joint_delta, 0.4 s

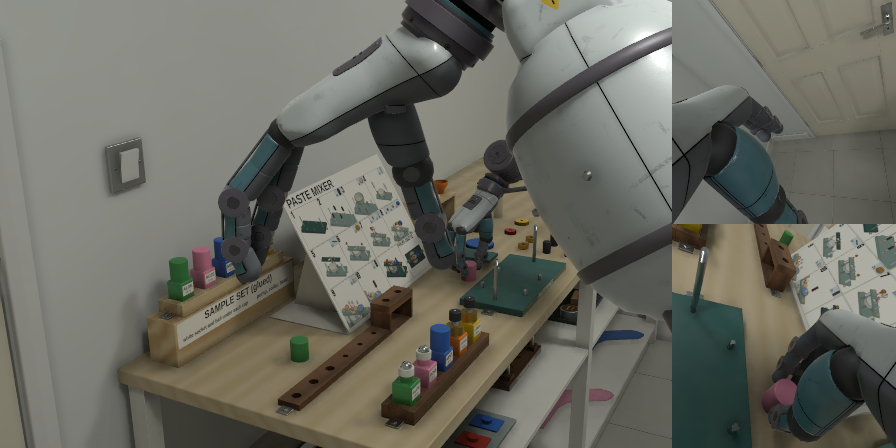R joints 92 104 -86 81 141 -52 -77, 451 -815 36, 0 0 -100, 86 51 0, 25, tips 20 35 153, 34 80 155, 9 80 154. L joints 117 55 -35 99 70 -112 29, 699 398 518, 0 0 -100, -100 0 0, 119, tips 21 14 152, 30 -130 154, 6 -130 154. Torso joints 397. Base. Camera 681 991 733, 4 -95 -31, -100 -3 -3

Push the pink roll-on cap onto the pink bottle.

R486527553577452511581485t504526492i498486496m499489496 L500500500500500501499500 B500500500
